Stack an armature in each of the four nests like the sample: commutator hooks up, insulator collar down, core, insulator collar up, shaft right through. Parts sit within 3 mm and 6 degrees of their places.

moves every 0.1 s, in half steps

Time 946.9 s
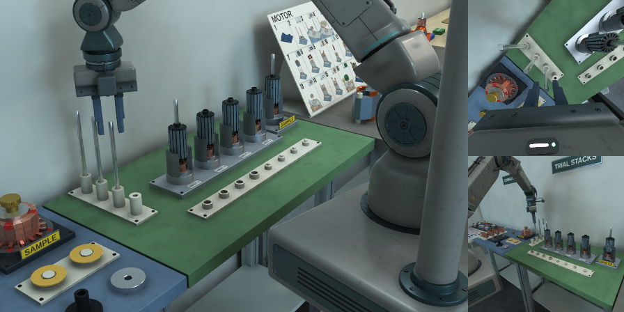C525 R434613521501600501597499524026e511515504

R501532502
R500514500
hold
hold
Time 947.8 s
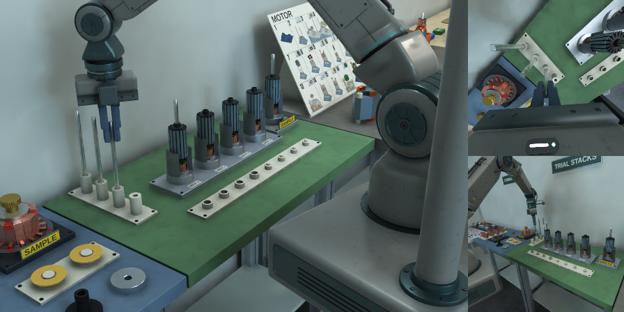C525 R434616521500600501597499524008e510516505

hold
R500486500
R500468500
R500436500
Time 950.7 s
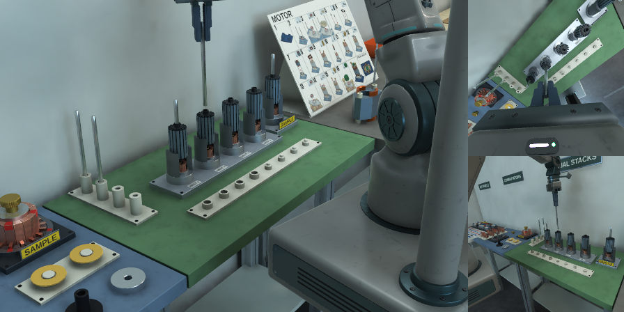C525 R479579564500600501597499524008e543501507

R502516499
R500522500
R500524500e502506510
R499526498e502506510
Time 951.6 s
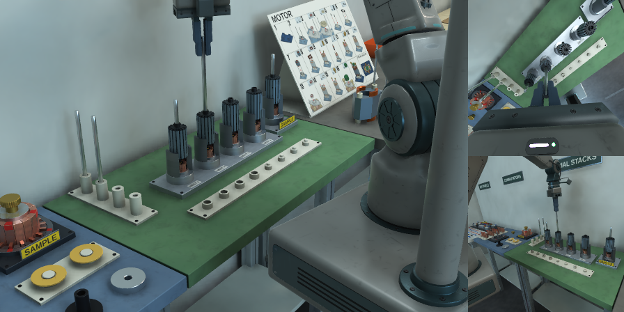C525 R479586564500600501597499524008e543502509

R500510500
R500524500
R500546500
R500560500
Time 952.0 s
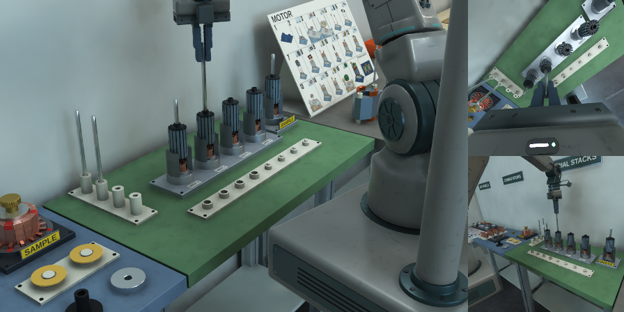C525 R478591564500600501597499524008e542503510

R502564499500502500500
R502558499
R500554500
R500554500
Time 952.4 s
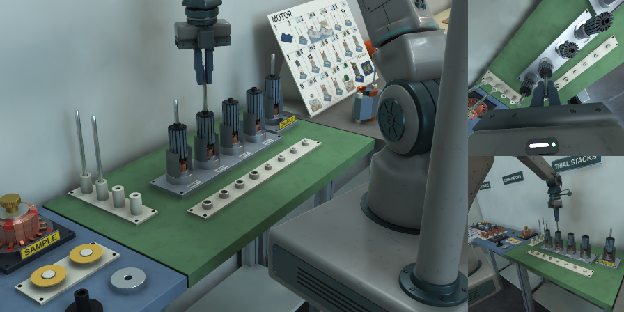C525 R479603564500600501597499523008e540506514

R500552500
R500544500
R502534499
R500522500
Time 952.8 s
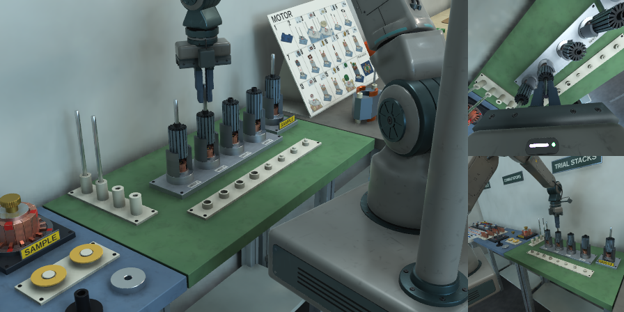C525 R479613564501600501597499523008e538509517

R500510500
hold
hold
R500500500500500500518
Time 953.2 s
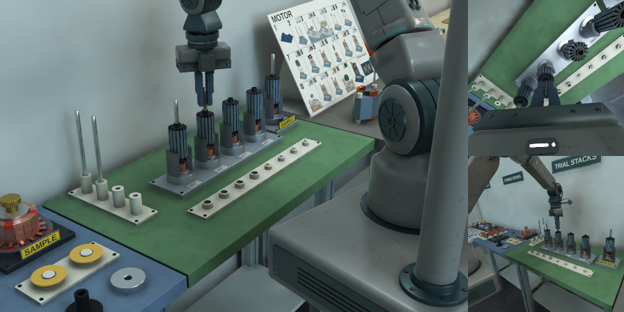C525 R479614564501600501597499523008e537510517

hold
hold
hold
R500498500
R500488500e509496501
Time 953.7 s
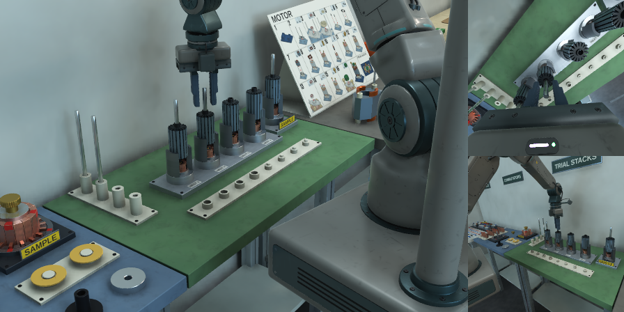C525 R479614564501600501597499523026e537510517

R500472500
R500446500
R496426495
R474424480
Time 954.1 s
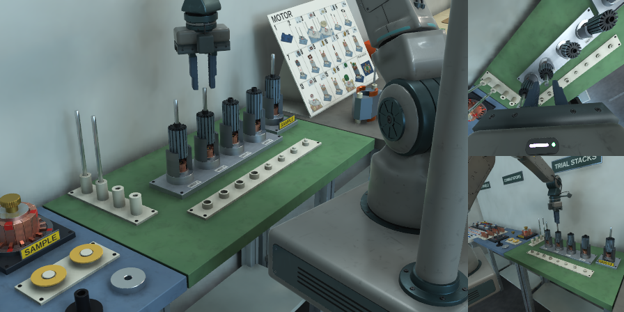C525 R478603564500600501597499523026e540507514

R448438465
R424462450
R413480443
R411494438
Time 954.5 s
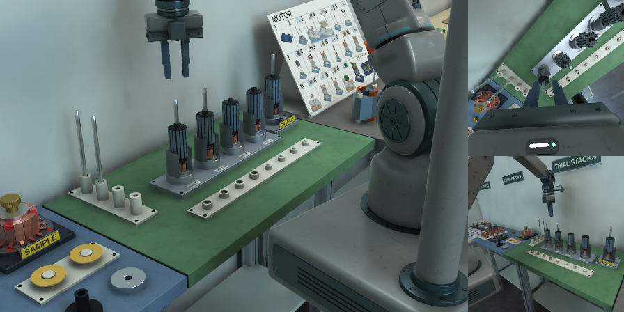C525 R462595554501600501597499523026e534506510

R409502439e448522496
R409506439
R410510441
R411512438
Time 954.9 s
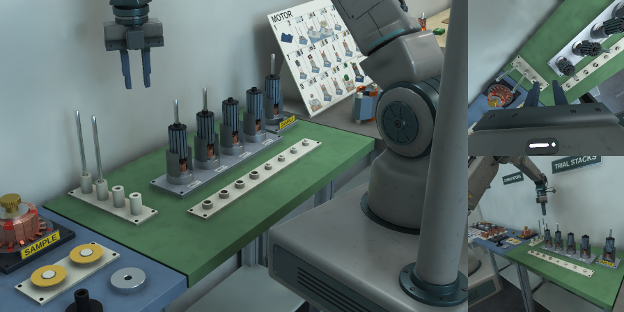C525 R443597542501600501597499523026e522511509

R411516440
R416520445
R425524451
R448524465
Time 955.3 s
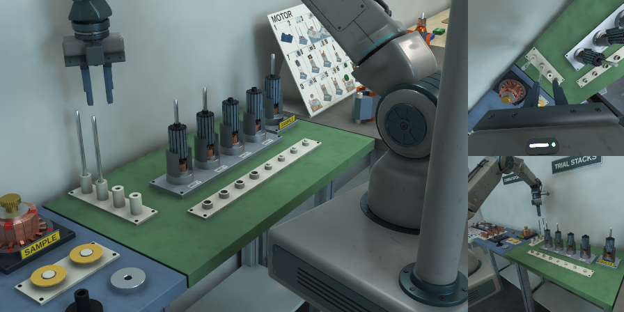C525 R427601531501600501597499523026e509518506

R473522481
R491514495
hold
R499500498
hold
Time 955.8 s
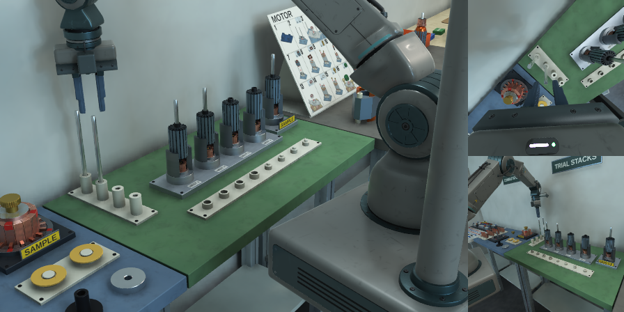C525 R425603529501600501597499523026e506521505

hold
hold
R501512502
R500528500
R500548500e493516514
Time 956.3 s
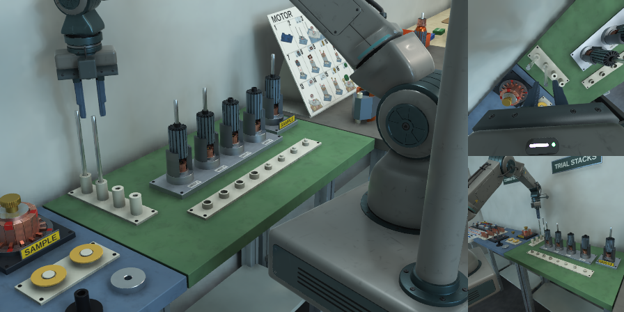C525 R425607529501600501597499523026e505522506

R500556500e491520515
R501548502
R502534499
R500514500
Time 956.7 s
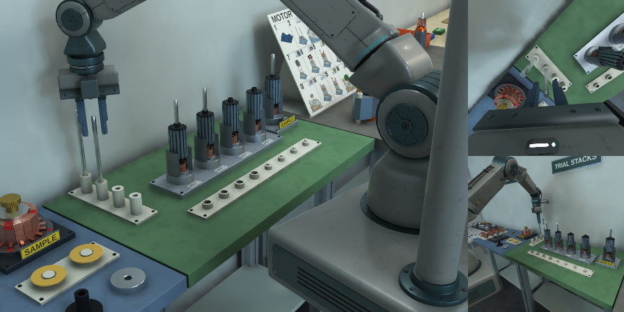C525 R425616529501600501597499523026e504525508

hold
hold
R500500500500498500474
hold
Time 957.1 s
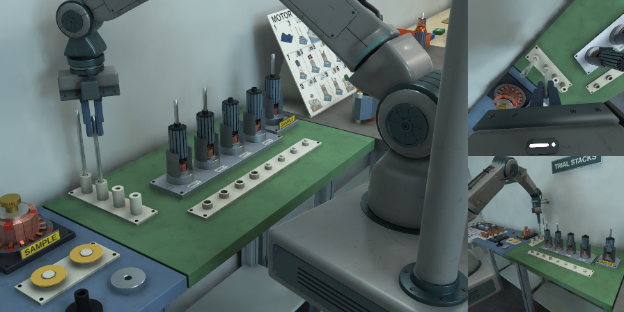C525 R424616529500600501597499524008e503525508

R500500500500500500500
hold
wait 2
R502484499
R502466499
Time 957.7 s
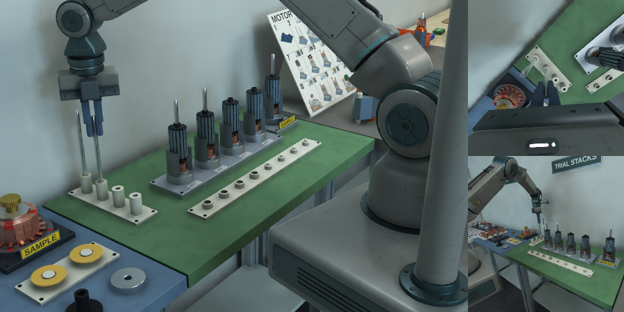C525 R425615529501600501597499524008e504525508

R500438500
R501420502
R511420511
R526432521
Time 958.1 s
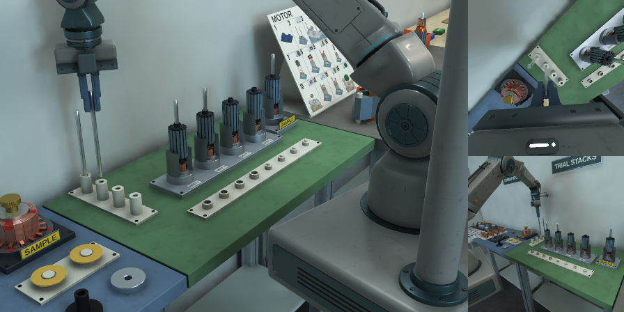C525 R425601530500600501597499524008e507520505

R552444541
R572450556
R585456568e567464519
R586462570
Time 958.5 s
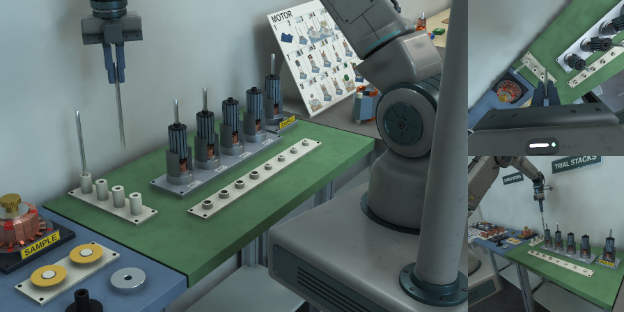C525 R438591540500600501597500524008e518512507

R586468570
R588470569
R589472571
R589472571
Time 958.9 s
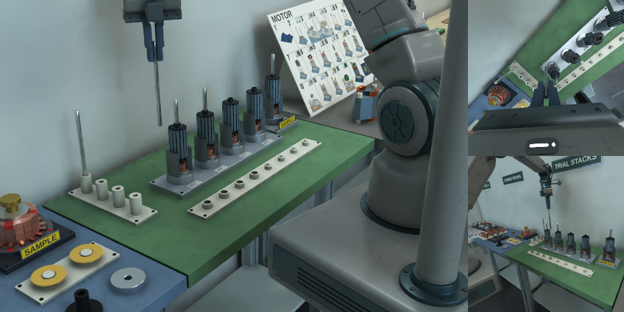C525 R457585554500600501597500524008e530507509

R589474571
R591476570
R591478572e547494515
R589478571e545498518
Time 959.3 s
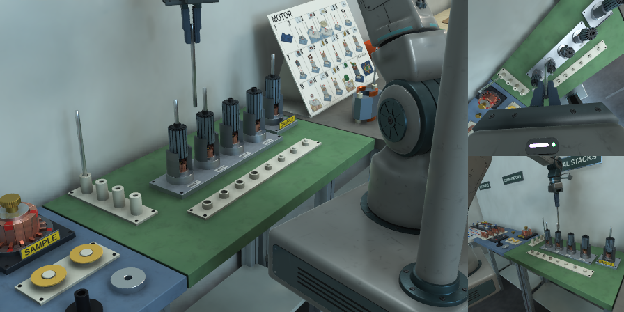C525 R475580568500600501597500523008e540504511

R585484568
R577490563
R557502548
R536510528
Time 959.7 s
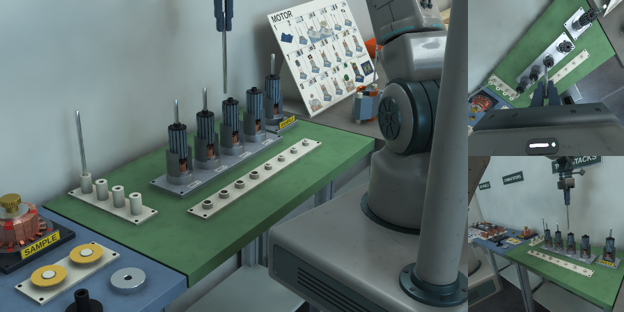C525 R491578581500600500597500523008e547505514

R515510511
R503502503
hold
hold
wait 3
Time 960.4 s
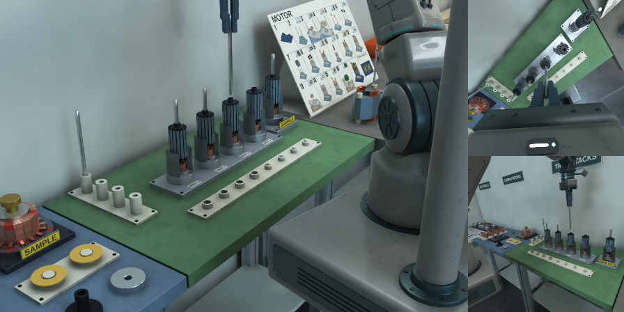C525 R493579582501600501597499523008e548505515

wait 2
R500508500
R500516500
R500522500
R500524500
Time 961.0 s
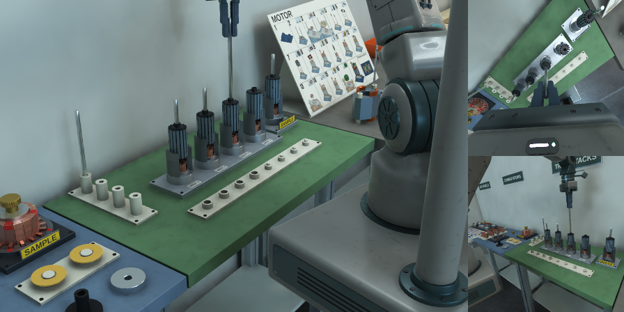C525 R493582582501600501597499523008e547505515

R500526500
R500524500
R500514500
R500506500
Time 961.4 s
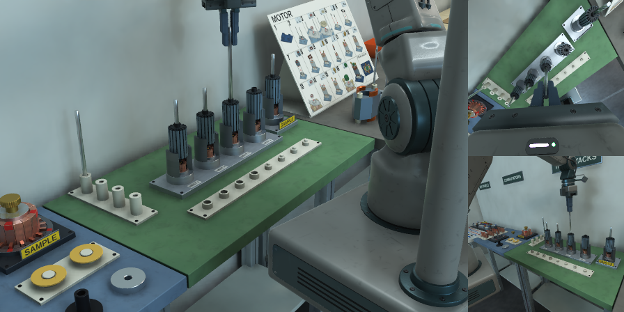C525 R493586582501600501597499523008e547506516

hold
hold
R500510500
R500524500
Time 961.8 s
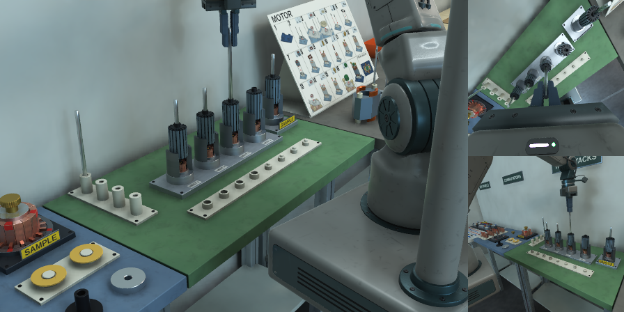C525 R493587582501600501597499523008e547506516

R500546500
R500560500
R500564500
R499558498
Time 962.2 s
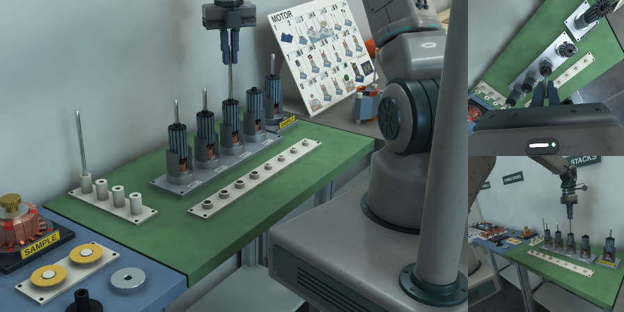C525 R493598582501600500597499523008e546509519

R500554500e500516520
R502552499
R502550499
R500546500
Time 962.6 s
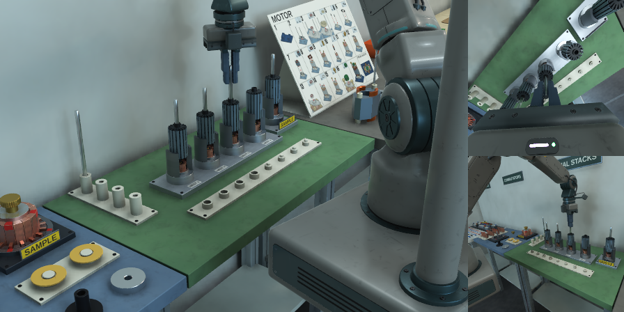C525 R493609582500600501597499523008e546512523

R499534498
R500524500
hold
R500504500
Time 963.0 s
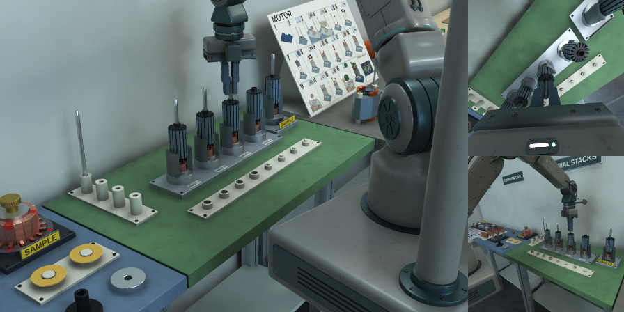C525 R493615582501600501597499524008e544514525

hold
hold
R500502500500500500518
hold
hold
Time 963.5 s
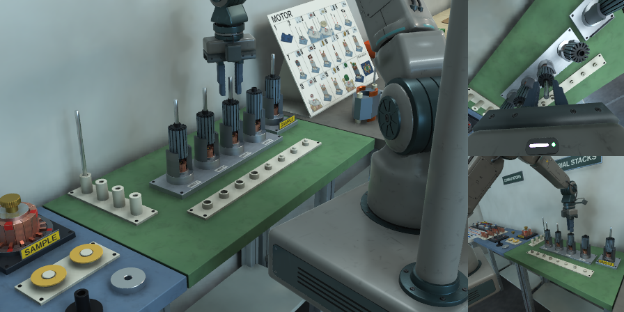C525 R493615582501600501597499524026e544514525

hold
R502492499
R502478499
R500456500
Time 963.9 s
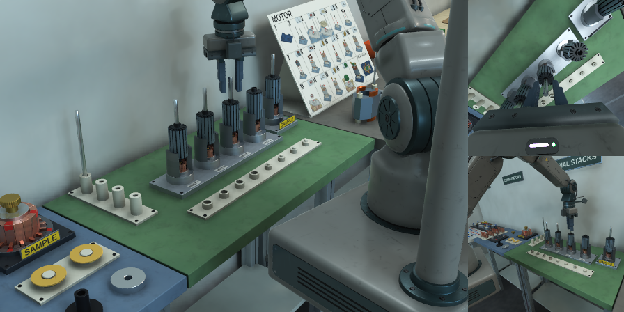C525 R493612582501600501597499524026e545513524

R497434499
R483428490501496502500
R456434473503492501500
R427452457503488501500
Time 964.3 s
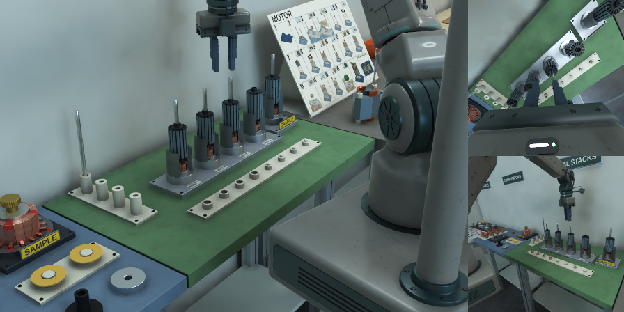C525 R487599579500600502596500527026e545509519

R411470449503486501500e467496484
R407484444503486501500e463504490
R407494444503486501500
R401498442503486501500
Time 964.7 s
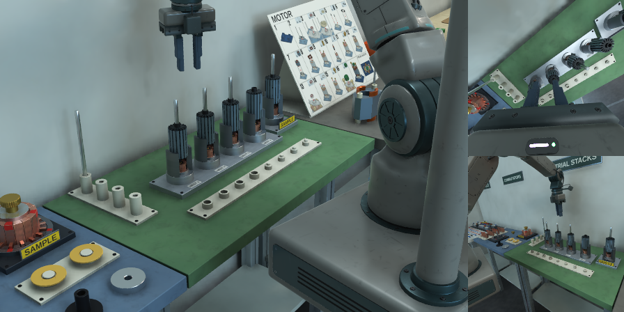C525 R468595568499600504593500537026e537509516

R401500442503486503500
R404504443503488503500
R406506442503488503500
R404508443503486501500
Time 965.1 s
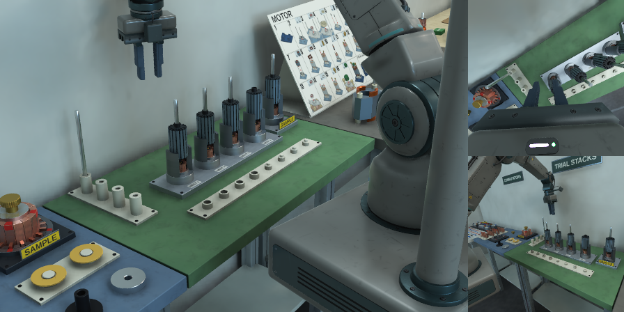C525 R448596556497600506589500545026e526512514

R404508443503486501500
R404510443503486503500e439534489
R404512443505486502500e438538487
R408516446503486503500
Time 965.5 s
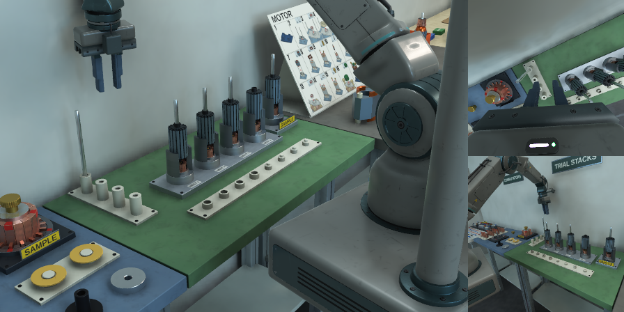C525 R428598545496600508584499554026e513519511

R411518449503488503500
R430520458503490501500
R456522473
R479518487
